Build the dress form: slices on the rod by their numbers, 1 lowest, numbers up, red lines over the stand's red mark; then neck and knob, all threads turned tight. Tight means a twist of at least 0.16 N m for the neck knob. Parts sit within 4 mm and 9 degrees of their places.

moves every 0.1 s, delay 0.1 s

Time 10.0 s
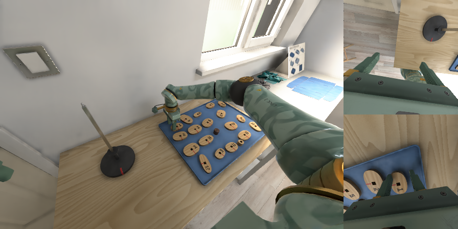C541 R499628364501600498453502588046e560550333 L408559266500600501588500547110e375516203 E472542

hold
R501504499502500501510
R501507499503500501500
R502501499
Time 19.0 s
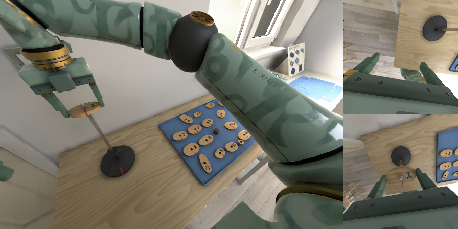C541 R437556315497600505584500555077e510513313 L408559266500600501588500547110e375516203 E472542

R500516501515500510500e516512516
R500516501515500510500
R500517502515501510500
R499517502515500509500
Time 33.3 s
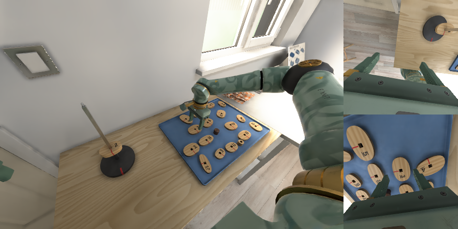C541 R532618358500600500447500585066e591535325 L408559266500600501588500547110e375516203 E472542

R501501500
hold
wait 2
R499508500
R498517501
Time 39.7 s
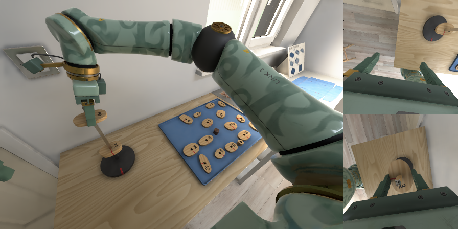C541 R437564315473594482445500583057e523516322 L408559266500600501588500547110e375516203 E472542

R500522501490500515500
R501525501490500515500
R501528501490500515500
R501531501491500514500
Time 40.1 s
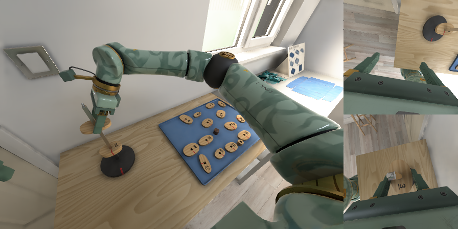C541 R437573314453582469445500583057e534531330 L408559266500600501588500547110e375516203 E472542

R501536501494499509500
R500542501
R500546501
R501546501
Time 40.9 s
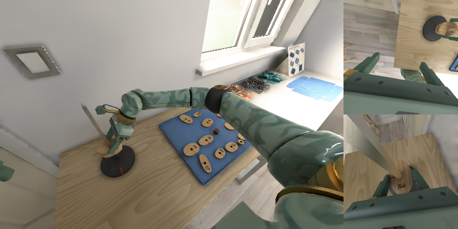C541 R437603314445574462445501583068e539556331 L408559266500600501588500547110e375516203 E472542

hold
hold
hold
R508494505
R519487512
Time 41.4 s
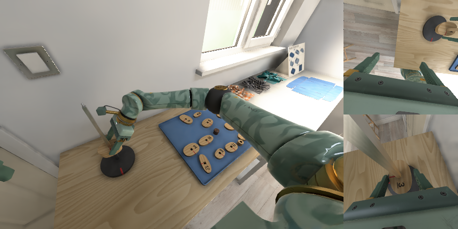C541 R437603314444574463444500583068e540556331 L408559266500600501588500547110e375516203 E472542

R532480521
R542476528
R549478534500500499500
R553482537502501496500
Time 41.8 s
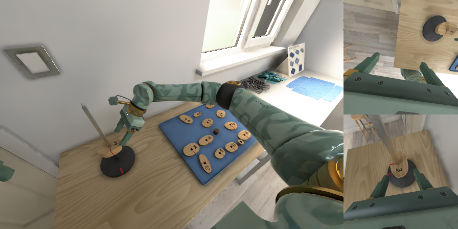C541 R449596323444574463445500583068e551552333 L408559266500600501588500547110e375516203 E472542

R554488538506506489500
R553493538509513483500e528468499
R549497537510520479500
R545501535509524477500
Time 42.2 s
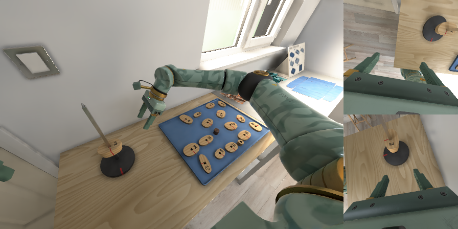C541 R470591338452584474453500588068e567543333 L408559266500600501588500547110e375516203 E472542

R543505534507526475500
R543508533505528475500
R543513534502532476500
R545517536500535478500
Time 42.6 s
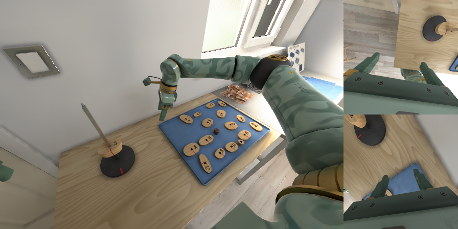C541 R489593353477597496487501599068e570533332 L408559266500600501588500547110e375516203 E472542

R546523538499536485500
R546528539499536492500
R545534537500534497500
R540536533500529499500
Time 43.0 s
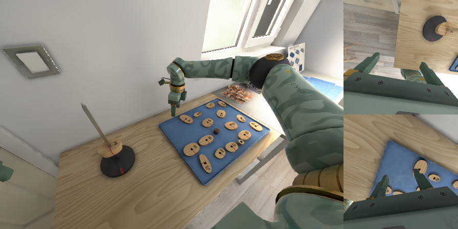C541 R507602368499600500537501593068e569534332 L408559266500600501588500547110e375516203 E472542

R531533526501521499500
R522526518501514499500
R513517510501508500500
R507510505
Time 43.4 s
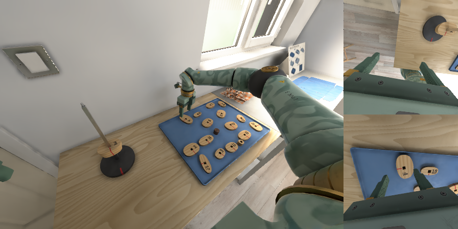C541 R520615379500600500565500576068e572542332 L408559266500600501588500547110e375516203 E472542

R503505502
hold
hold
hold
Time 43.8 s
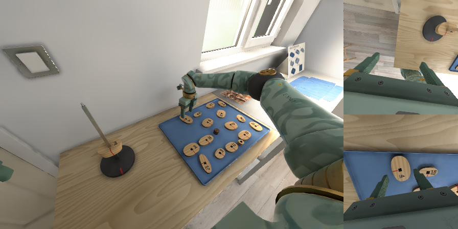C541 R522618381500600500567500574068e572544332 L408559266500600501588500547110e375516203 E472542

hold
R501508501
R501517501
R500522500
R500521500
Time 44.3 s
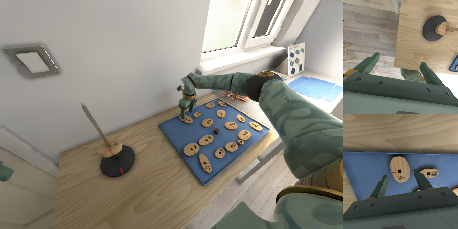C541 R522622381500600500567500574068e571545332 L408559266500600501588500547110e375516203 E472542

R500517500
R500512500
R500506500
hold
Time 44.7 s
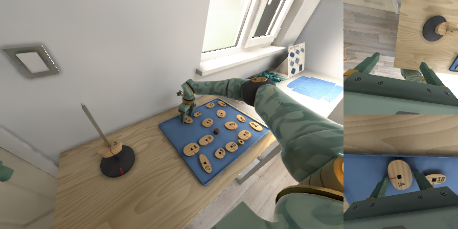C541 R522629381500600500567500574068e569549332 L408559266500600501588500547110e375516203 E472542

hold
R501499499500500499489
hold
hold
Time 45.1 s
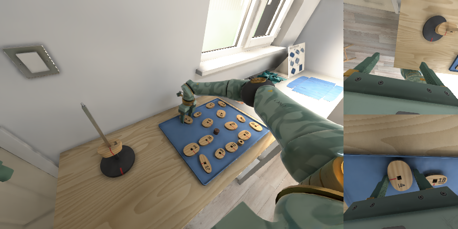C541 R522630381500600500567500574059e569550332 L408559266500600501588500547110e375516203 E472542

hold
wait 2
R499488500
R499475499500499501500
R495459495500497501500
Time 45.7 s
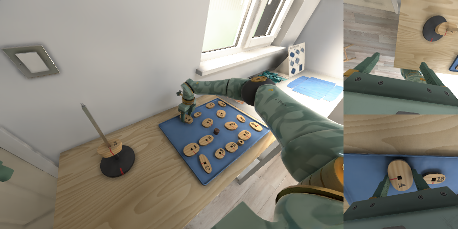C541 R522627381500600500567500574059e569549332 L408559266500600501588500547110e375516202 E472542

R491449491500493500500
R483443485500488500500
R477442480500484500500
R473443476499481500500
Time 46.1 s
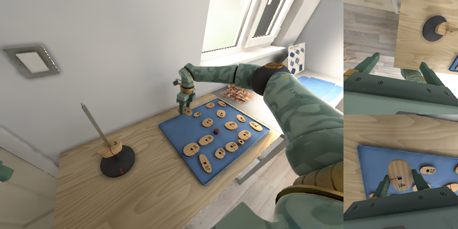C541 R517606377499600501557500582059e573539332 L408559266500600501588500547110e375516203 E472542

R469446474499479500500
R466449471500477499500
R464451470500475499500
R463453468499474500500
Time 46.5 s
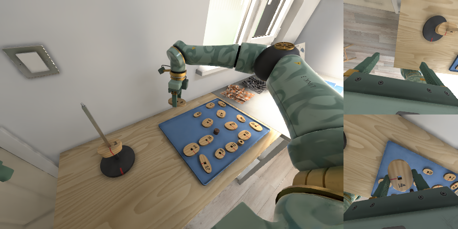C541 R504584366500600501529499596059e569526331 L408559266500600500588500547110e375516203 E472542

R461455467499474500500
R460457466499475500500
R459459466500475500500
R458462465500475500500
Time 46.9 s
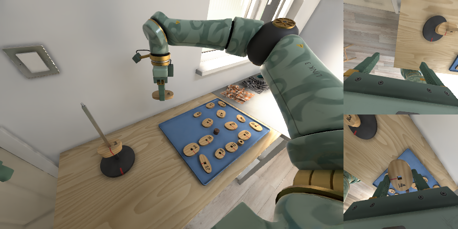C541 R488566353500600500492500600059e558515329 L408559266500600500588500547110e375516203 E472542

R457464464500477500500
R455467463499479500500
R454470463499480501500
R454475464500483501500
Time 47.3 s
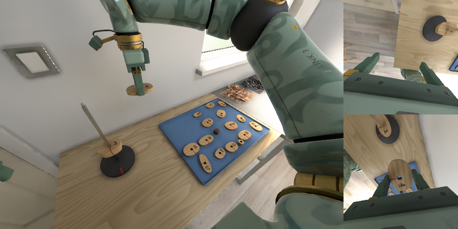C541 R469551338500600500460500591059e542506324 L408559266499600501588500547110e375516203 E472542

R456480466500487500500
R463486472500492500500
R472493480
R483497488
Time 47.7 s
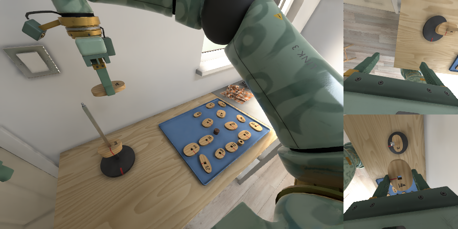C541 R452544325501600500445501584059e524501315 L408559266500600501588500547110e375516203 E472542

R491499493
R496500496
hold
hold
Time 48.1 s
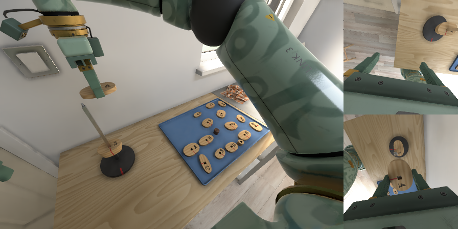C541 R448544322500600500445500584059e519501312 L408559266500600501588500547110e375516203 E472542

hold
R501499500
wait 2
R492499494
R483499488
R476501484
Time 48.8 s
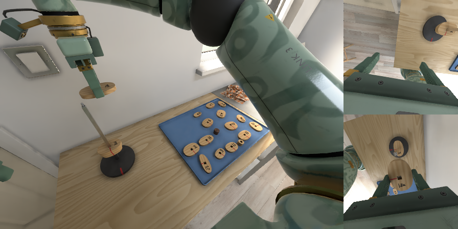C541 R447544322500600500445500584059e518501311 L408559266500600501588500547110e374516203 E472542

R476503484
R483508489
R491514494
R497517498
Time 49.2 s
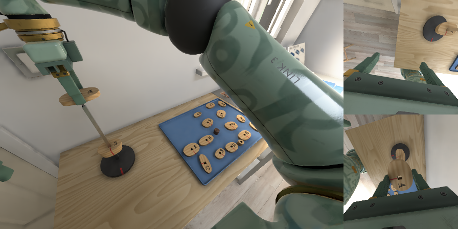C541 R438545316501600500445501584059e509503306 L408559266500600501588500547110e375516203 E472542

R500517499500499501500
R500518500499499503500
R500519500497500505500
R501519500494500509500
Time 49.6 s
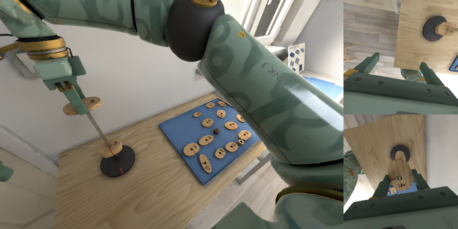C541 R437553315499600499445500583059e510507309 L408559266500600501588500547110e375516203 E472542

R501518500492500513500
R500517500490500515500
R500517500490500515500
R500517500490500515500
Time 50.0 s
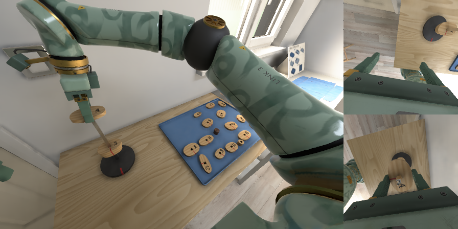C541 R437561315482598488445500583059e519515320 L408559266500600501588500547110e375516203 E472542

R500518500490500515500
R500520500490500515500
R500523500491499514500
R501526500491500514500
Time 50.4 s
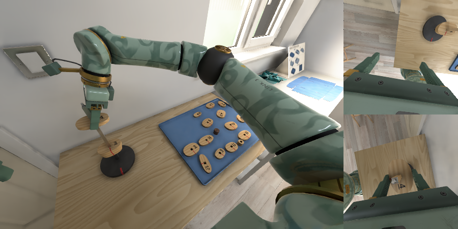C541 R437568314461589475445500584059e530529329 L408559266500600501588500547110e375516203 E472542

R501529500491500514500
R501533500493500511500
R501537500496500506500
R501541501498500502500
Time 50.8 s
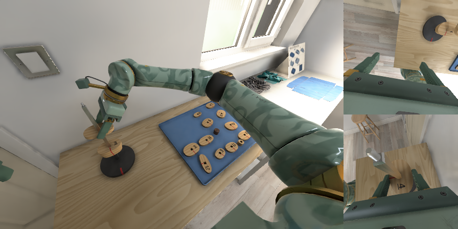C541 R437580314446576464445500584059e538546332 L408559266500600501588500547110e375516203 E472542

R501543501
R501537501
R501526500501499500511
R501513500
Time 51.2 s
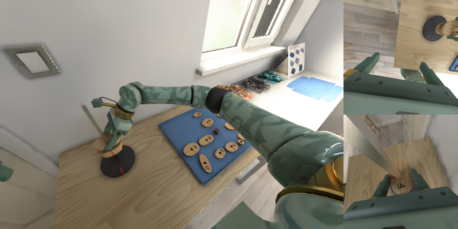C541 R437596314444574463445501584059e540557331 L408559266500600501588500547110e375516203 E472542

hold
R500500500
hold
hold
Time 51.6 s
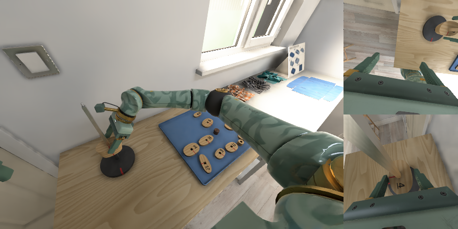C541 R437600314444574463445500583070e540558330 L408559266500600501588500547110e375516203 E472542

hold
R508493505
R518487511
R531481518
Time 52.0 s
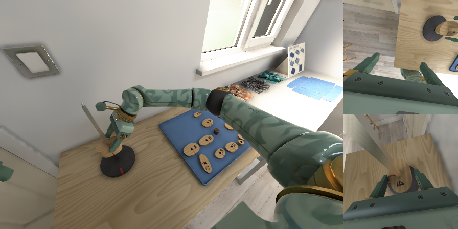C541 R439598316444574463445500583070e541558331 L408559266500600501588500547110e375516203 E472542

R541478523499500500496
R550479525500500499500
R556484523501500498500
R561490519505500492500
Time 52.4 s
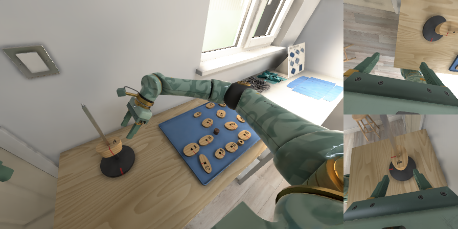C541 R456590325444575464445500584066e556553333 L408559266500600501588500547110e375516203 E472542

R563496515509499485500
R562503509512499480500
R560510504514499477500
R558516500515500476500
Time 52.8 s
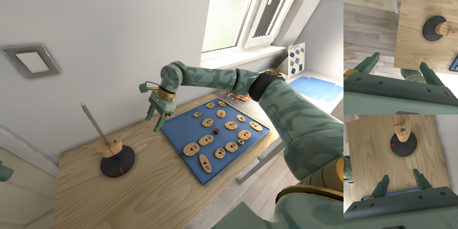C541 R482590331462589475445499583066e573544332 L408559266500600501588500547110e375516203 E472542

R556521497515500476500
R555527494514499478500
R554533492512499481500
R550537491508499487500
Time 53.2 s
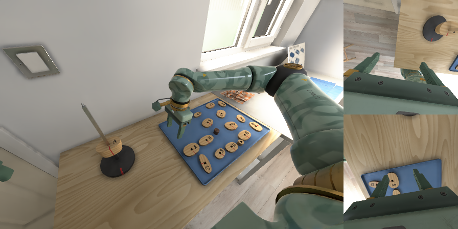C541 R505600330491599495444499583066e581538329 L408559266500600501588500547110e375516203 E472542

R544538492504499493500
R534534494
R523527496
R513517498
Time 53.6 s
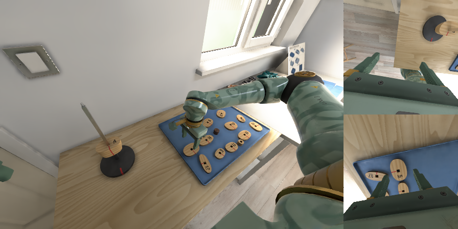C541 R521614327500600500443500582066e591542325 L408559266500600501588500547110e374516203 E472542

R507510499
hold
R501501500
hold
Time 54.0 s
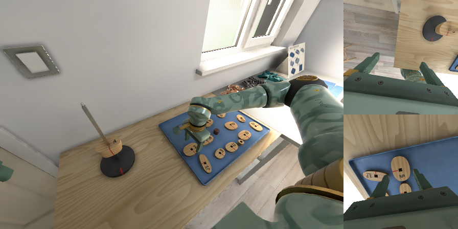C541 R524618327500600500443500582066e594544324 L408559266500600501588500547110e375516203 E472542

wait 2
R500508499
R500517499
R500521500e495506502
R500520500
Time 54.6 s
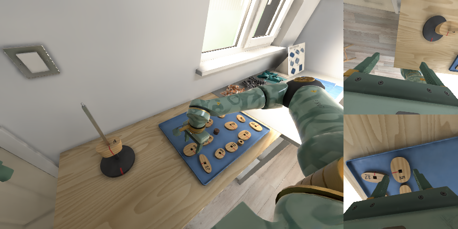C541 R524622327500600500443500582066e593546324 L408559266500600501588500547110e375516203 E472542

R500516500
R500512499
R500506500
hold
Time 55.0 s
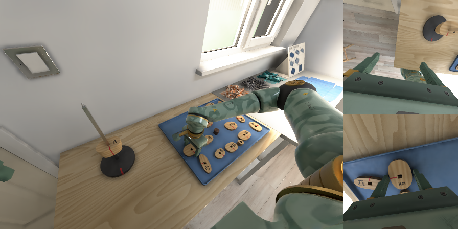C541 R524629327500600500443500582066e592549325 L408559266500600501588500547110e375516203 E472542

hold
R500499499500501500490
hold
hold
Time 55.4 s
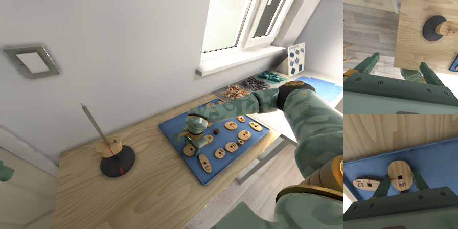C541 R524630327500600500444500583057e591549325 L408559266500600501588500547110e375516203 E472542

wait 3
R500488500
R499475500
R495459500
R489449501
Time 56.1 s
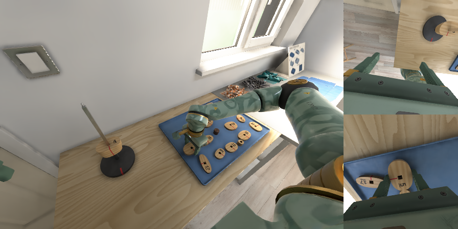C541 R523625327500600500444500583057e592547324 L408559266500600501588500547110e375516203 E472542

R481442501
R473441502500500500500
R467442502
R464444502
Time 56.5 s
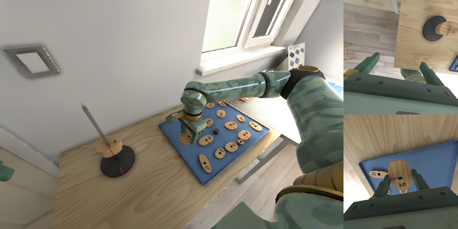C541 R516602328500600500444500583057e588538326 L408559266500600501588500547110e375516203 E472542

R461446502499501500500
R458448502
R456450501
R454452500
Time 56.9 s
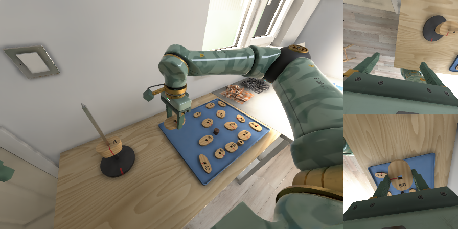C541 R500580329500600500444500583057e573526330 L408559266499600501588500547110e375516203 E472542

R452454499
R451456498
R449459497
R448462495501501501500
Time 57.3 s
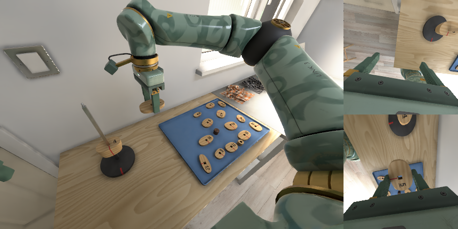C541 R480561329501600499444501583057e552514329 L408559266499600501588500547110e375516203 E472542

R448467492
R450473489
R458482488
R469490489
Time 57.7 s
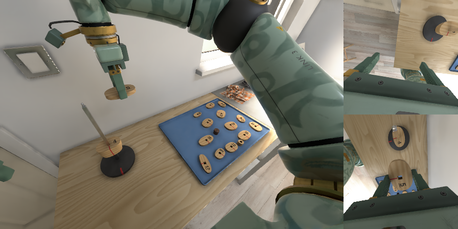C541 R459546326501600500445501584057e529505320 L408559266499600501588500547110e375516203 E472542

R481496492500500501500
R490499495
R496500498
hold
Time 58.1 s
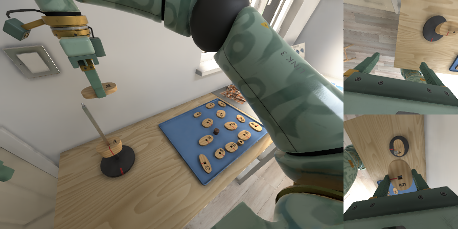C541 R449544322500600500445501584057e519504314 L408559266500600501588500547110e375516203 E472542

R500500500
hold
hold
hold
R492499494
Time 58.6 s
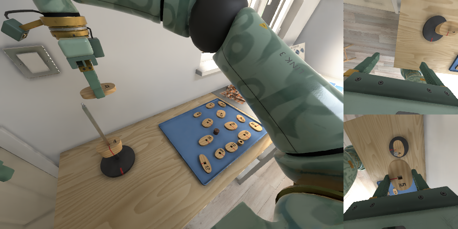C541 R448544322500600500445500584057e519504314 L408559266500600501588500547110e375516203 E472542

R484499488
R477500484
R477502484501499500500
R483508488
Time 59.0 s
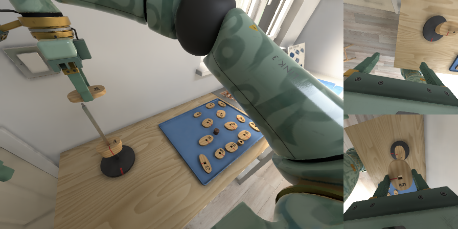C541 R441544317500600500445500584057e513504310 L408559266500600501588500547110e375516203 E472542

R490513494
R496516498
R499517499
R500518499499500502500
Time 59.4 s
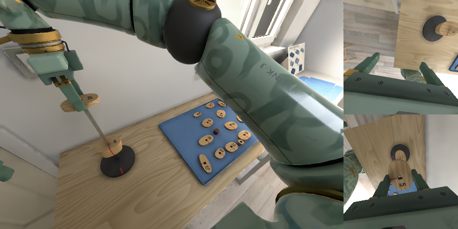C541 R437550315500600500444500583057e508507308 L408559266500600501588500547110e375516203 E472542

R500520500497500504500
R500519500494500508500
R500517500492500512500
R500516499491500514500
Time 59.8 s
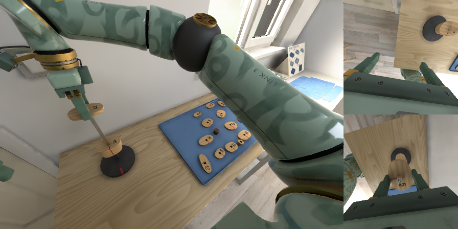C541 R437558315492600495445500583058e512513314 L408559266500600501588500547110e375516203 E472542

R500517499490500515500
R500517500490500515500
R500517500490500515500
R500519500491500514500
